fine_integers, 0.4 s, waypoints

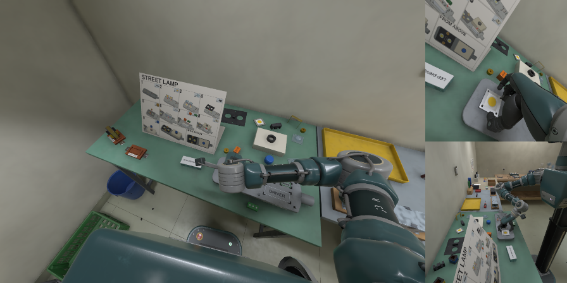R 381 2 905, 1 6 -100, 99 -16 0, 38, tips 15 10 115, 15 83 116, 6 43 74, -10 40 66, -22 40 59. Base. Camera 124 12 1468, 56 12 -82, 20 -98 0
38088,170,90515,-23663,-20083,-778,3774,1529,1037,11501,1495,8317,11558,631,4304,7392,-988,3986,6562,-2176,3961,5909,0,0,0

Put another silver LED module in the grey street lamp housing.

38064,247,94349,-23656,-20088,-779,3783,1489,1093,11485,1503,8276,11555,632,4326,7323,-1043,4052,6614,-2076,3866,5934,0,18,-4
